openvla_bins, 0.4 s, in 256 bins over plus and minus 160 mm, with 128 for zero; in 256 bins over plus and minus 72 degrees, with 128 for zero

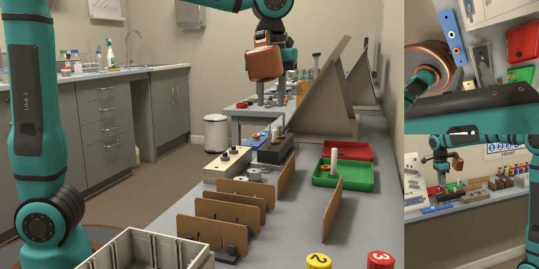R 163 -79 822, 4 97 25, 91 7 -41, 37. Camera 244, -4 -97 -24

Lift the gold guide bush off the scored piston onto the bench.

135 167 118 128 128 128 87
